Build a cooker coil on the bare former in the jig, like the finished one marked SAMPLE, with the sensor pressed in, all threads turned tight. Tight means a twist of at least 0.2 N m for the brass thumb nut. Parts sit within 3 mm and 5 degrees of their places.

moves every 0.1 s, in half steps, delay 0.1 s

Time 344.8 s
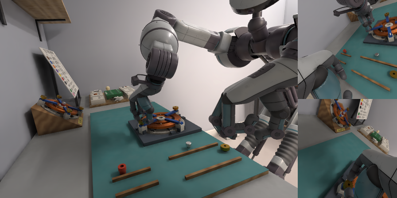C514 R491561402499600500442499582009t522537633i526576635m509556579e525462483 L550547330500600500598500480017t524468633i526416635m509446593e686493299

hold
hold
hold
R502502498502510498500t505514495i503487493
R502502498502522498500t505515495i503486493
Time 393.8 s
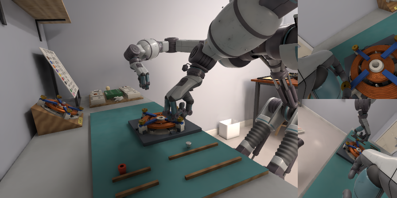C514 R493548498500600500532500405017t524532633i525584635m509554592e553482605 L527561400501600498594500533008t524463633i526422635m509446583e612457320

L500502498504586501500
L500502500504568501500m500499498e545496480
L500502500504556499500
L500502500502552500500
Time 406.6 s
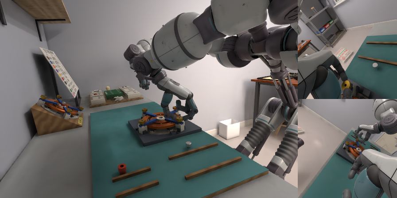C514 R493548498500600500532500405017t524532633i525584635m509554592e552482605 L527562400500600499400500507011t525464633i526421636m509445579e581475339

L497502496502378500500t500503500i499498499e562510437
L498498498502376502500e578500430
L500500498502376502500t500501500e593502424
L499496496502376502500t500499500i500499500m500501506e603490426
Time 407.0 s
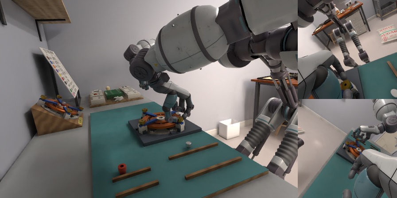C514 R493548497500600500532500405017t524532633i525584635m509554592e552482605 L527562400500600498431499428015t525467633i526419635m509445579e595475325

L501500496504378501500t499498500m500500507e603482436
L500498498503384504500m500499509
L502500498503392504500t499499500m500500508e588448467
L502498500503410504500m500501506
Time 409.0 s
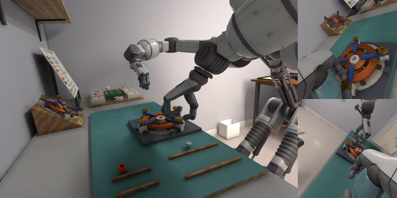C514 R493547497500600500532500405017t524532633i525584635m509554592e552482605 L527562399501600500599499484013t524465633i526418635m509446592e621464313

L502502500498406500500
L503502504498402500500e409500548
L501500504496412501500
L500500502496428499500e422486554
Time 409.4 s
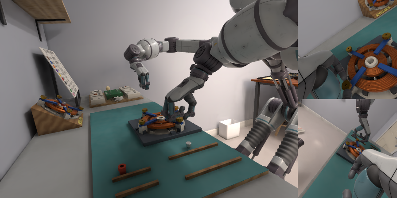C514 R493547497500600500533500405017t524532633i525584635m509554592e552482605 L527562399499600502587500549013t524465633i526418635m509446593e606468319

L502502502495456497500
hold
L500500500498496498500
hold
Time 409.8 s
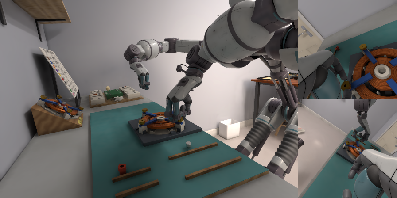C514 R493548498500600500533500405017t524532633i525584635m509554592e552482605 L527562399500600500572500570013t524465633i526418635m509446593e600467324

hold
L500502500500502500500t500501500i500501500
L502500500500504500500i500504500
L502500500500506500500i500505500
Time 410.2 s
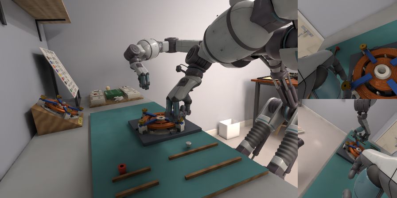C514 R493548498500600500532500405017t524532633i525584635m509554592e552482605 L527562399500600500572500570013t524466633i526418635m509446593e600467324

L500500500500512500500i500505500
L500500500500532500500i500501500
L500500500500554498500t501496499i501503498m500500499e551506465
L500500500502576500500t501492497i501507496m500500496e575508453
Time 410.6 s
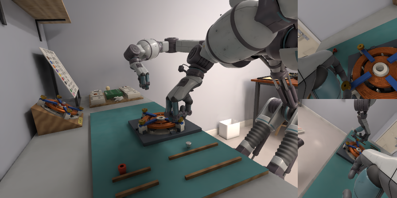C514 R492548498500600500532500405017t524532633i525584635m509554592e552482605 L527562399500600499582500557012t524466633i526422636m509446593e606468320

L500500500502594500500t501487495i502512494
L502500500502596502500t501488496m500500496e586512455
L502500500504588501500t501487496i502513495m500500496
L500500500504580499500t501487495m500500496e546484486
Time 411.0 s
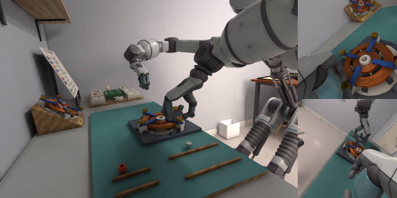C514 R493548497500600500532500405017t524532633i525584635m509554592e552482605 L527562399500600498600500497009t525463633i526423635m509446588e621469312

L500500498504570499500m500500496e530472497
L500502498502558502500m500500496
L500502498502550502500
L498502498502550500500m500500496e505518491
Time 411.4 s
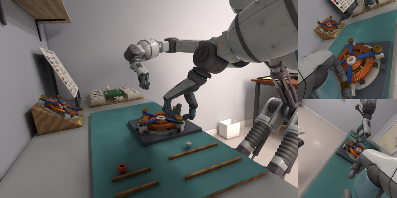C514 R493548498500600500532500405017t524532633i525584635m509554592e552482605 L527562400500600499587500452008t525463633i526423635m509446583e625465311

L498502500502552498500e499554484
L498502500502554500500e500582478
L498500500502556500500m500499498e493584483
L498500500502556500500
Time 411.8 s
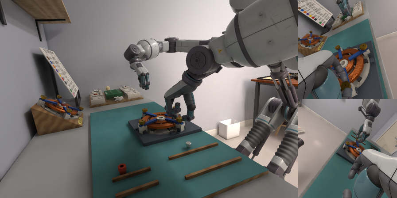C514 R493548497500600500532500405017t524532633i525584635m509554592e552482605 L527562400499600499564500423008t525463633i526423636m509446580e624478308

L498500500502564498500
L498500502502574498500e452542514
L498500502502582498500
L498500502500594498500e424530533
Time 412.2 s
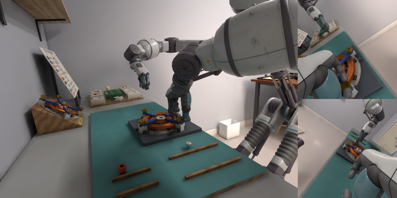C514 R493547497500600500532500405017t524532633i525584635m509554592e552482605 L527562400500600500521500402009t526463633i526423636m509445579e616487310

L500500502500606498500
L501502504500614498500e400514557
L501502504500616498500
L499502504498616498500t496488495i503513493e400496571
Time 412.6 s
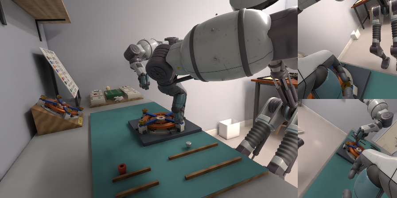C514 R493548497500600500533500405017t524532633i525584635m509554592e552482605 L527562400499600501448500415008t529463633i526423636m509445579e598492320

L498500500500482500500e516498489
Lt495489495
hold
Lt500489494
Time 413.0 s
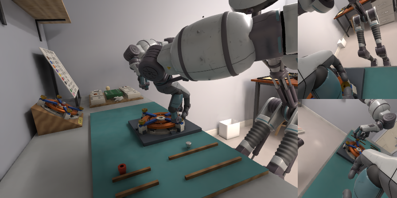C514 R493547497500600500533500405017t524532633i525584635m509554592e553481605 L528562399498600501446499416008t527462633i527423636m509445579e600491319

R495506505
Lt500487494i501514493
L493502505500510498500t500486494
L491502506499520496500
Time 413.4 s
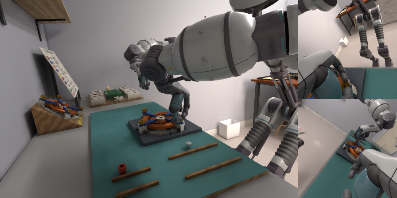C514 R493548497500600500533500405017t524532633i525584635m509554592e552482605 L528562399498600501445500416008t527462633i527423636m509445579e600492319

L489502508497534496500i503514492e458500529
L491504508497544496500e455494534
L493502507500550498500e453496536
L495502505500552498500t495487494e459500533
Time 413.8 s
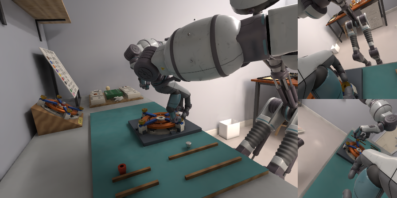C514 R493547497500600500532500405017t524532633i525584635m509554592e552482605 L527562400500600500426500433007t532461633i527423636m509445579e592491325

L495502505500552500500
L495502505500550500500e463496533
L495502505498542498500
L495502505498532498500
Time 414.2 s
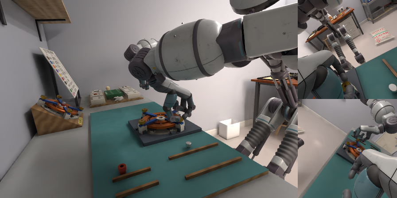C514 R493547497500600500533500405017t524532633i525584635m509554592e552482605 L527562400500600501407500463006t534460633i526423636m509445579e586491330

hold
L495502507500508500500
hold
Lt490490494i503516491
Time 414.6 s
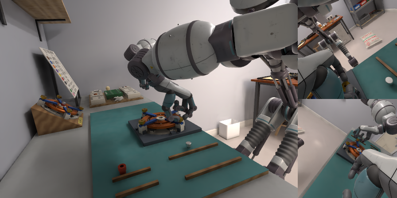C514 R493547497500600500533500405017t524532633i525584635m509554592e552482605 L527562400500600500404500473005t535459632i526423636m509445579e585491331

L498500502500500500500
hold
hold
hold
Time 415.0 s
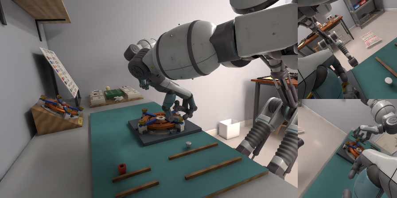C514 R493547497500600500532500405017t524532633i525584635m509554592e552482605 L527562399500600501404500472005t533459632i526423635m509445579e586491330

L495502509498498498500t493491495i503513493
L493502509498490498500t497496498i501506497
L493502509500476500500t500501500i499500500
L493502509500462500500i499499500e516504485
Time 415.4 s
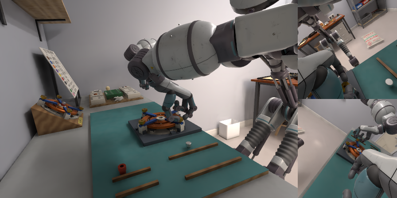C514 R493547497500600500533500405017t524532633i525584635m509554592e552482605 L527562399500600500407500464006t533460632i527422635m509445579e586492330

L493502507500458500500t500501500e519502483
L497500505500462500500t499501500i500499500e521498482
L498500502500476500500t498502500i500499500
L500500500500490500500t498504500i500497499
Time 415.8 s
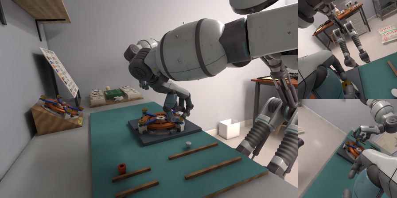C514 R493547498500600500532500405017t524532633i525584635m509554592e553481605 L526562401500600499418500442009t534462632i526420636m509445579e590491327

hold
L500500500t499503500i500498500
Lt497501500m500501505
Lt495500501m500500507
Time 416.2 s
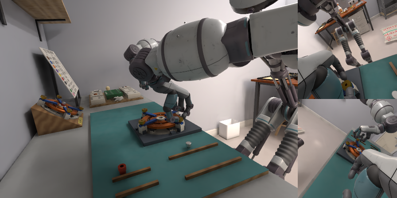C514 R493548498500600500532500405017t524532633i525584635m509554592e552481605 L526562401500600500419500441014t532465632i526418635m509445580e590492326

Lt494500501i500501500m500500507
L502500498t495500501m500500508
Lm500500507
Lt498500500m500501505
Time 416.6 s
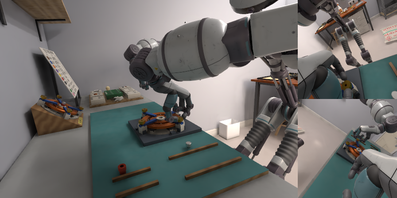C514 R493548497500600500532500405017t524532633i525584635m509554592e552481605 L527562400500600500419500441013t525465633i526419635m509445590e591492326

Lm500500503
hold
Lt499497500i500503500
Lt499495500i500505500
L502500498t500496500
Lt500501500i500501500
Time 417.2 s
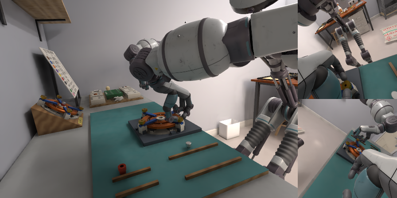C514 R493548497500600500532500405017t524532633i525584635m509554592e552481605 L527562400500600500419500441009t524463634i526421636m509445593e591492326

Lt501496497i501505497m500500498
L500500500t502490495i502511494m500501496
L500500500502506500500t502485494i503514493
L500500500502516500500m500500496
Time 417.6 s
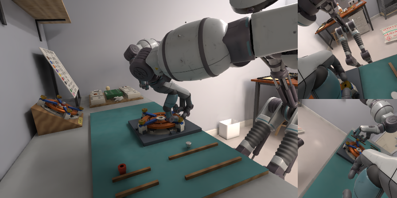C514 R493548498500600500532500405017t524532633i525584635m509554592e552481605 L527562400501600500418500442008t524462633i526422635m509446589e590492326

L500500500500530500500t502485494i503514494m500500496
L502500500500542500500i502515493m500500496e473496523
L502502500500550500500t500485493m500500496
L502502500500554500500m500500496e474492525
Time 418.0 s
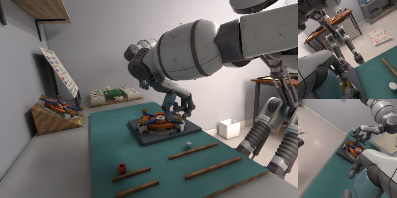C514 R493548498500600500532500405017t524532633i525584635m509554592e552482605 L527562400500600501406501466008t527462633i526422635m509446585e586492330

L500502500498554500500
L500502500498554500500m500500496e474470529
L502502500500548500500e477450530
L502502502500538500500e480444528
